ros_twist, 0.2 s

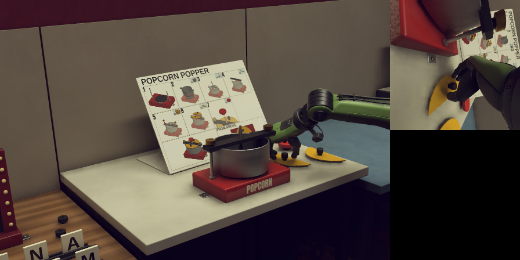R 536 -519 29, -12 -52 -84, 98 -22 0, 41, tips 15 19 125, 23 76 125, 6 75 125, -10 40 66. Base. Camera 697 897 528, 7 -96 -28, -100 -6 -5

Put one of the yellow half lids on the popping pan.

twist: {linear: {x: 0.000, y: 0.000, z: 0.000}, angular: {x: 0.00, y: 0.00, z: 0.00}}
gripper: {position: 0.031}
thumb: {thumb_x: -0.001, thumb_y: 0.031, thumb_z: 0.000}
index: {index_x: -0.001, index_y: -0.025, index_z: 0.000}
middle: {middle_x: 0.000, middle_y: -0.026, middle_z: 0.000}
ring: {ring_x: 0.000, ring_y: 0.000, ring_z: 0.000}
cmd_vel: {linear: {x: 0.000, y: 0.000}, angular: {z: 0.00}}
